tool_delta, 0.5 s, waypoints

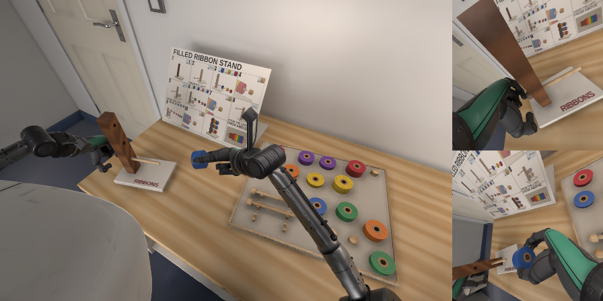R -82 459 407, -94 30 16, 33 64 70, 44, tips 15 17 124, 23 76 126, 6 77 125, -10 43 55, -22 42 51. L -386 532 467, 17 98 -3, -24 1 -97, 18, tips 16 -24 106, 17 -70 108, 6 -43 74, -10 -40 66, -21 -39 59. Base. Camera 601, -3 72 69, 100 4 0

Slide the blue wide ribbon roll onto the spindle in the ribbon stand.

R491532624519530506486t501518497i499492499m500492498r500500500l500500500 L500500501500500500499t500500500i500499500m500500500r500500500l500500500 B500500500
